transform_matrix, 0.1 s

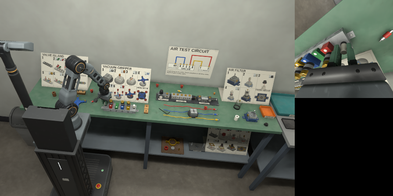R 324 -191 69, 0 0 -100, 34 94 0, 18. Base. Camera -922 -566 1323, 73 2 -68, 8 -100 5
matrix: -0.941 0.338 -0.002 0.324 0.338 0.941 0.003 -0.191 0.003 0.002 -1.000 0.069; gripper: 0.018
base: 0.000 0.000 0.000

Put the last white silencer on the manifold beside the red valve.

matrix: -0.944 0.330 -0.002 0.324 0.330 0.944 0.003 -0.191 0.003 0.002 -1.000 0.069; gripper: 0.032
